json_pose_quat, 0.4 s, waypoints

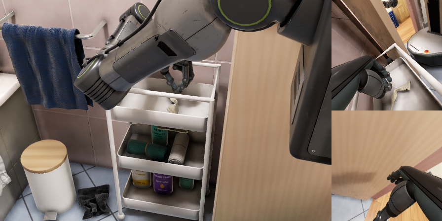R 447 -407 678, 0 0 -100, 100 0 0, 114, tips 18 -13 147, 25 124 148, 5 125 149, -15 125 145, -33 123 122. L 513 477 612, 1 -8 -100, -7 99 -8, 0, tips 20 -48 146, 28 -67 149, 8 -66 148, -12 -51 67, -26 -50 61. Camera -431 242 1254, 76 22 -61, 28 -96 0
{"right": {"position": [0.447, -0.407, 0.678], "rotation": [0.000, -0.707, -0.707, 0.001], "gripper": 0.114, "thumb": [0.018, -0.013, 0.147], "index": [0.025, 0.124, 0.148], "middle": [0.005, 0.125, 0.149], "ring": [-0.015, 0.125, 0.145], "little": [-0.033, 0.123, 0.122]}, "left": {"position": [0.513, 0.477, 0.612], "rotation": [0.004, -0.037, 0.999, -0.039], "gripper": 0.000, "thumb": [0.020, -0.048, 0.146], "index": [0.028, -0.067, 0.149], "middle": [0.008, -0.066, 0.148], "ring": [-0.012, -0.051, 0.067], "little": [-0.026, -0.050, 0.061]}}

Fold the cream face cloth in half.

{"right": {"rotation": [0.000, -0.707, -0.707, 0.000]}, "left": {"position": [0.516, 0.441, 0.607], "rotation": [0.005, -0.037, 0.996, -0.084], "thumb": [0.020, -0.061, 0.141], "index": [0.026, -0.059, 0.146], "middle": [0.007, -0.058, 0.144], "ring": [-0.013, -0.051, 0.067]}}
